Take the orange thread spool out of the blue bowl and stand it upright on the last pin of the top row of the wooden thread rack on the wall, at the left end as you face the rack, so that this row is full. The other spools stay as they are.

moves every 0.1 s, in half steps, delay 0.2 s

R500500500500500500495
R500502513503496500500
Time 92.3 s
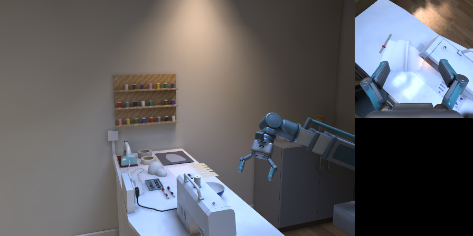C510 R569597492460574446414490551096e615564520

R498506531508490501489
R494510562518480504500
R492516589526470505490
R490520610532462506500
R488522624536458505494
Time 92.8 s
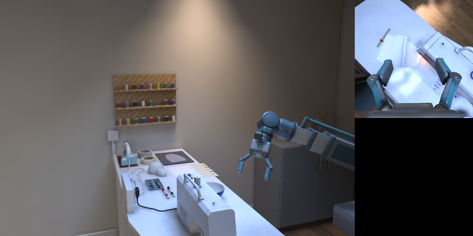C510 R568598501463577448410485541080e612563526

R489522631539456506500
R488524634540456507493
R490524636540456507500
R490524636540456507493
R488524637540456507500
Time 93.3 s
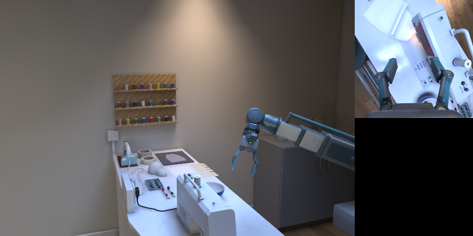C510 R565603528474588462404473505068e603561543

R487526635540456507494
R486530634540454507500
R484532632542454506494
R481538632542456506500
R479544628540456507496
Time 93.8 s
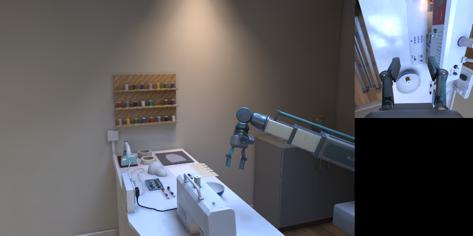C510 R563609558478596481410473465052e597562559

R478552627542456509500
R474558622542454509500
R472568616542454509500
R468578607540454507500
R467588592540458507500
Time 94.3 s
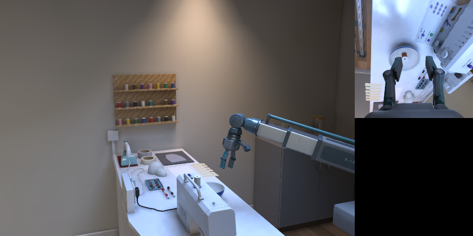C510 R558620584476597502429484431048e593571572

R464594575538462507500
R467588552528470507500
R472574533
R483550518507494502500
R490526507
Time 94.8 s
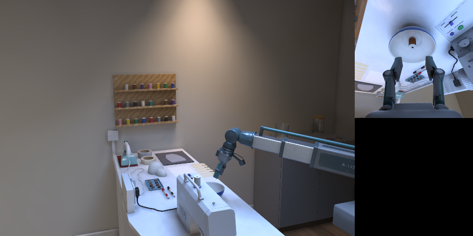C510 R551640600469594517450499413049e590588578

hold
hold
hold
R494520502
R488544507
R478574511
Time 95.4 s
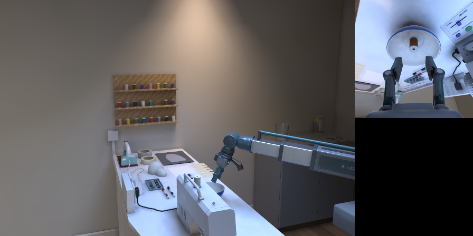C510 R550643601469593518450500413049e589592578

R471594514
R471596514500498500500
R474584515500498500495
R481562512
R486544508
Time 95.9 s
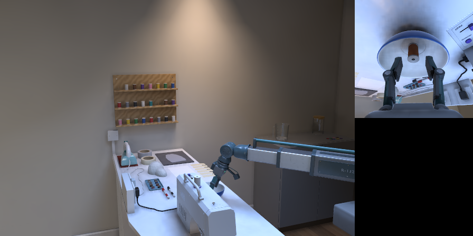C510 R545659603469593518451500413049e584607581

R492526503
hold
hold
R500500500500500500477
hold
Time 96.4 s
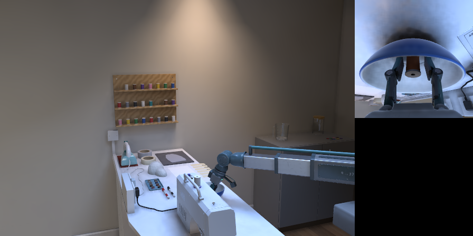C510 R542667605469593518451500413044e582612582

hold
hold
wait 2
R500496500500500500490
R500488500e500488500
R500474500e500474500
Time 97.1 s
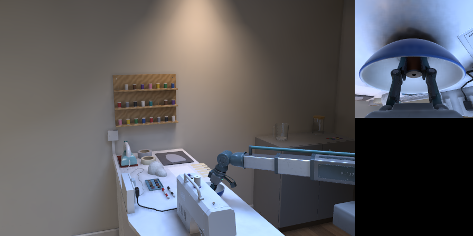C510 R542667605469593518451500413026e582612582

R500458500e500458500
R500446500e500446500
R500434500e500436500
R500440500e500442500
R500452500e500452500
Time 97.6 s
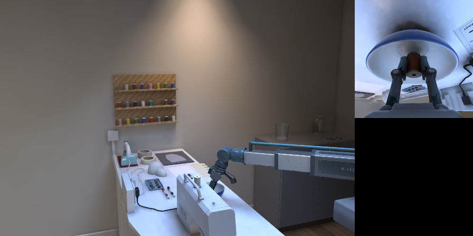C510 R542659605469593518451500413026e582603582

R500454500e500452500
R500446500e500446500
R500446500e500446500
R500446500e500446500
R500446500e500446500
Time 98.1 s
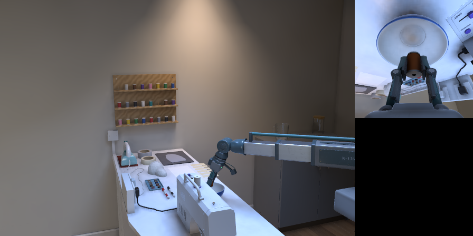C510 R542646605469593518451500413026e582591582

R500448500e500448500
R500452500e500452500
R500452500e500452500
R500454500e500454500
R500456500e500456500
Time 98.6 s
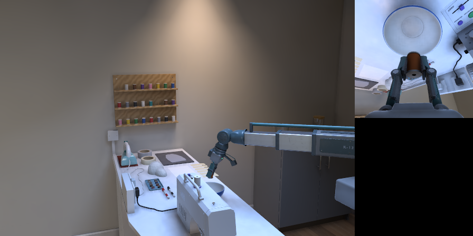C510 R542636605469593518451500413026e582581582

R500464500e500462500
R500476500
hold
hold
hold
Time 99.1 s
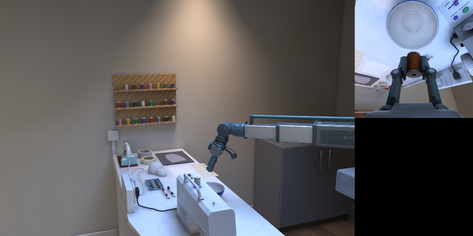C510 R542628605469593518451500413026e582574582

R500476500500504500500
R500452500500508500500
R500418500500514500500
R498394501502520499500
R497374502502524499500
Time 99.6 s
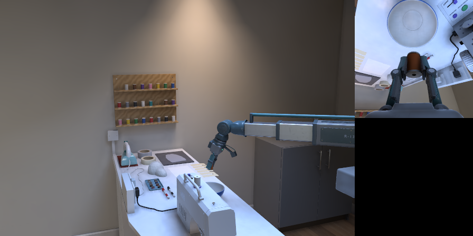C510 R542621605470593519448500415026e581568582

R495364504500524497500
R491360504499526498500
R486358505500526500500
R485358506502526499500
R483358508502526499500
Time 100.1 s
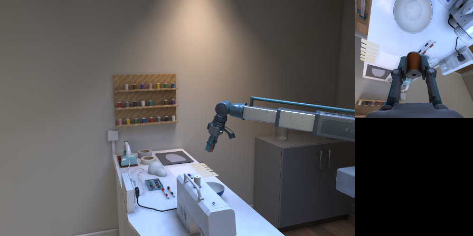C510 R541593606474594524433501426026e577543580

R480360510500526497500
R478360511499526498500
R474360512502524499500
R471362512502524499500
R470362513502526499500
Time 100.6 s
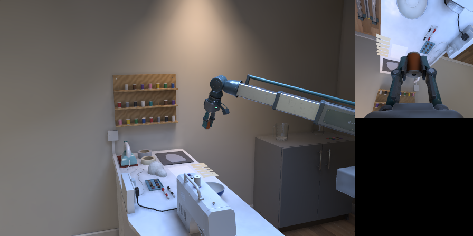C510 R537562608481594529420502440026e569516581

R470362513500526500500
R470362513500526500500
R471362514502526499500
R470366513500524497500
R471374514500524497500
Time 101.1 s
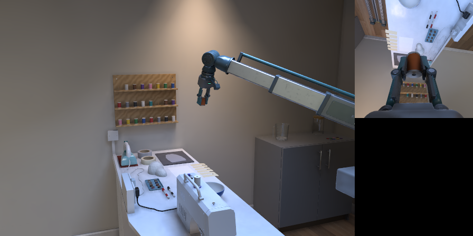C510 R531535610486594532411502455026e558489582

R476392511499520498500
R482416509500516500500
R488450504
R494476502
hold
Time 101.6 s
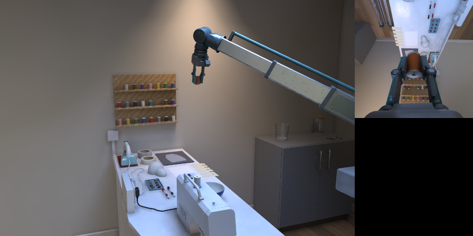C510 R526511612492594534405503469026e550469584

hold
hold
hold
B502500501
B506500501
B511500502
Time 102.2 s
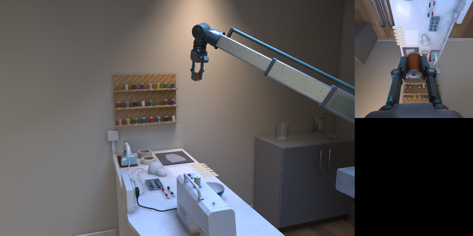C510 R525510613492594534405503469026e549468584

B515500504
B519500505
B523500506
B528500507
B532499508
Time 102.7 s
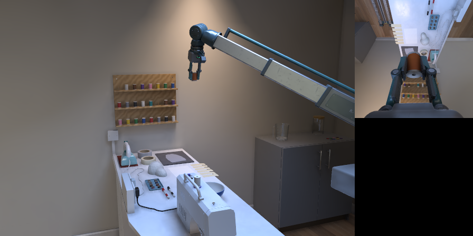C510 R520510619492594534405503468026e546468590

B535499509
B539499510
B543499511
B547498511
B550497512
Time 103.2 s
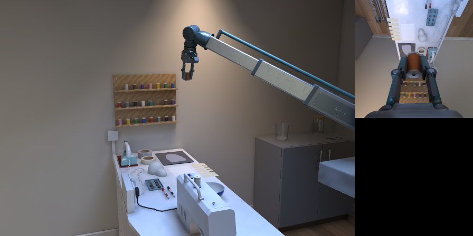C510 R511510630491594533407503464026e537468603

B553497513
B556496514
B559495515
B562495516
B565494516
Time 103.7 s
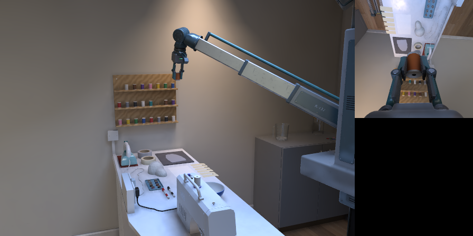C510 R496510650489594533409503459026e525468622

B567492516
B568491517
B570491518
B571489518
B572487518
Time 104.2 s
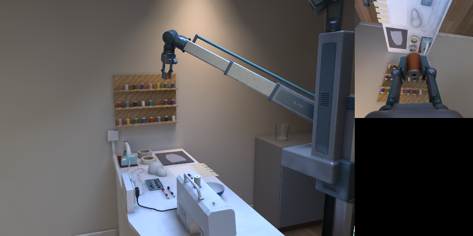C510 R481510670487594532411503454026e510468646

B573487518
B574486518
B575485518
B575484519
B574482519
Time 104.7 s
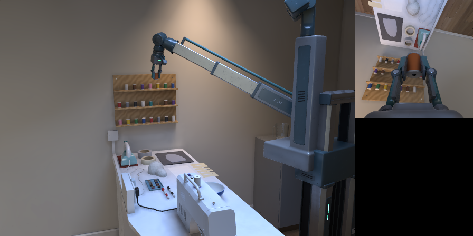C510 R463510697485594531415503448026e494468672

B573481519
B572481518
B571480518
B570479518
B568479518
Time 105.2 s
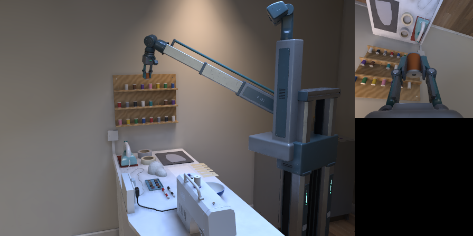C510 R447510720482594530419503442026e480468698

B566478517
B564478516
B562478516
B559478516
B556479515
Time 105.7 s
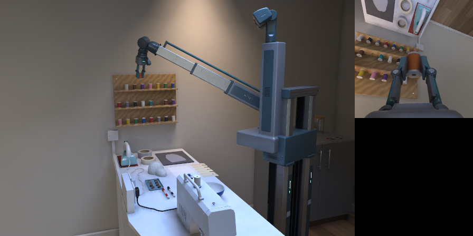C510 R434510740481594529422503437026e467468722

B553479514
B550479514
B547480513
B544481512
B541482511
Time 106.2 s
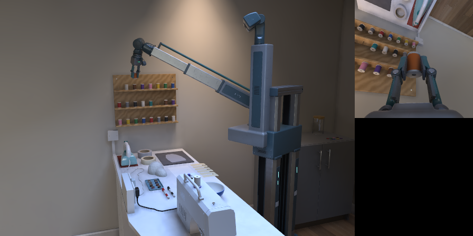C510 R423510759479594527426503433026e458468741

B537483510
B533484509
B530486508
B526487507
B522489506
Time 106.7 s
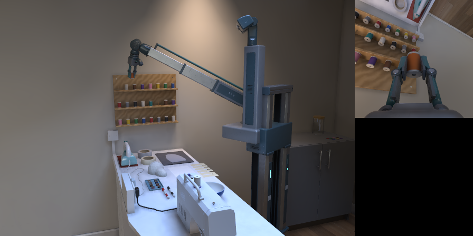C510 R417510769478594527428503430026e451468754

B518492506
B508496505
hold
B499500501
hold
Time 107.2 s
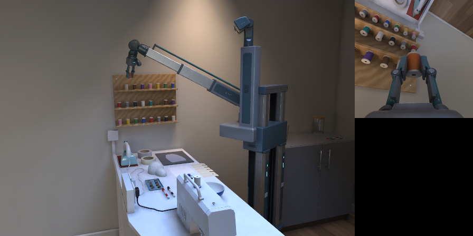C510 R414510773478594526430503429026e449468759

hold
hold
hold
hold
hold
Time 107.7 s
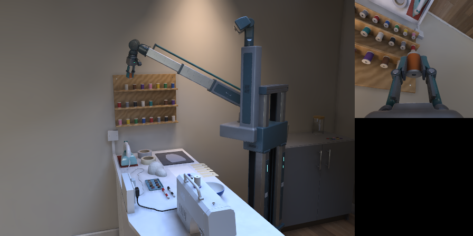C510 R414510772478594526430503429026e449468758

hold
hold
R488504514
R475510531500502500500
R454516552500504502500
R441520571498504502500
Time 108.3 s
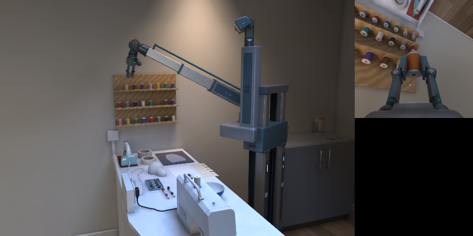C510 R412511775478594526429503429026e447469760

R429524585498506502500
R422528592498506502500
R419530595501506504500
R420528593501506504500
R429526585501506504500
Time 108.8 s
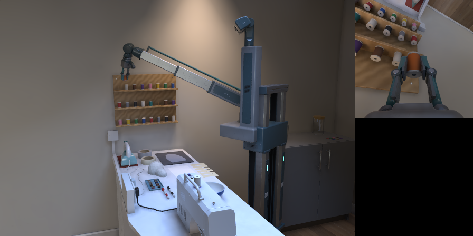C510 R396516794477594527426501432026e433473776

R441522573
R455518556500504502500
R468512538
R481508521
hold
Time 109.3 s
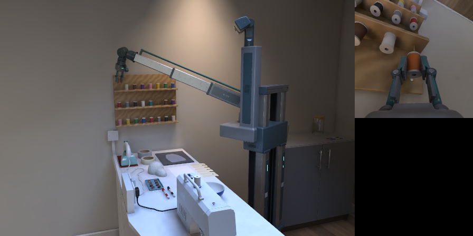C510 R386520807477593527424500435026e422477788

hold
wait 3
R500502500
R500506500
R500510500
R500514500
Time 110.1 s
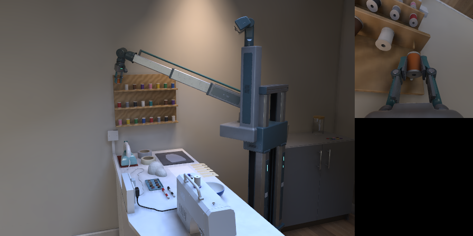C510 R385521808477593528424500435026e421478789

R500514500
R500514500
R500514500
R500514500
R500514500
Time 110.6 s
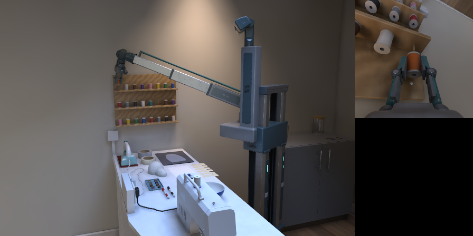C510 R384524808477593528424500435026e421480789

R500514500
R500514500
R500514500
R500514500
R500514500
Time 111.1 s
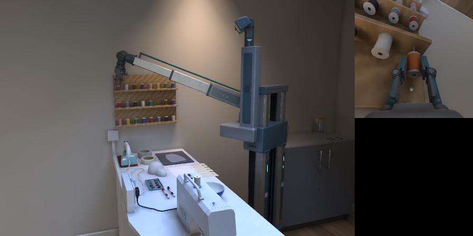C510 R385527808477593528424500435026e421483789

R500514500
R500514500
R500514500
R500514500
R500512500
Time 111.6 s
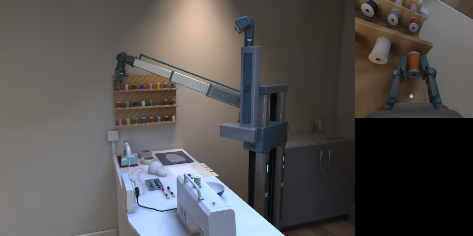C510 R384530808477593528424500435026e421486789

R500512500
R500512500
R500514500
R500512498
hold
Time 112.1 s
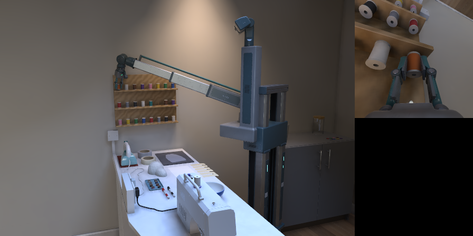C510 R384533808477593528424500435026e421488789

hold
R500502500
hold
hold
R500502500500500500514
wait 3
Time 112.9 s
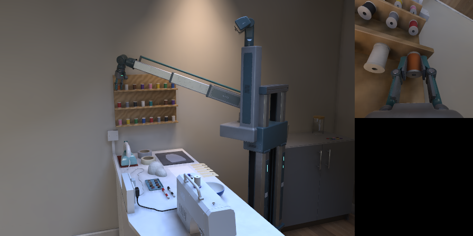C510 R385534808477593528424500435027e421489789

hold
hold
R503496495
R510486488
R520474476
R532460464
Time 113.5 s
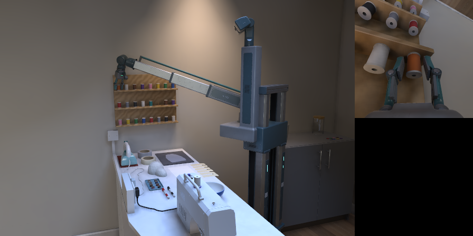C510 R385533807477593528424500435040e422489789

R546452450500500500540
R560448437500500500540
R574454425500500500540
R583462417500500500540
R585472417500500500540
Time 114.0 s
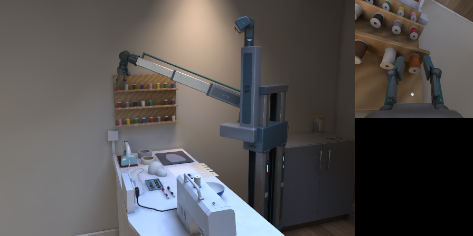C510 R395524796476593528424500435051e432480779

R584480421500500498533
R572486433
R556492446
R537496465
hold
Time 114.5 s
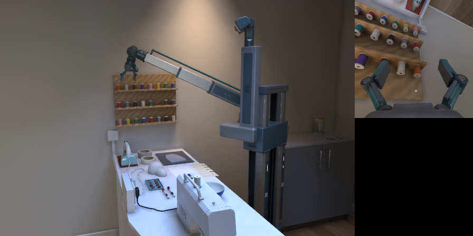C510 R411519781477593528424500435096e448477764

R507498493
hold
hold
hold
hold
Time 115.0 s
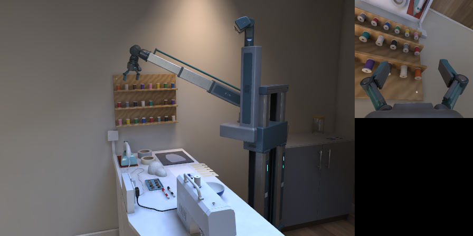C510 R414519778477593528424501435096e450477762

hold
hold
hold
hold
hold
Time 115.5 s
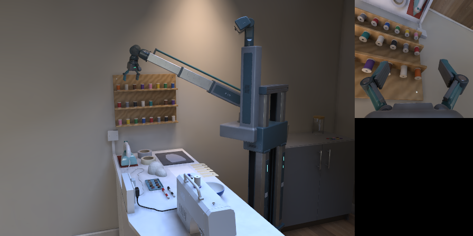C510 R414519778477593527424501435096e450477762

hold
hold
hold
hold
hold
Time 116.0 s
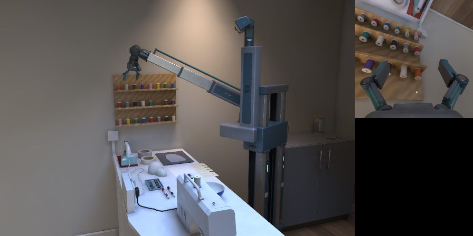C510 R414519778477593527424501435096e450477762

done
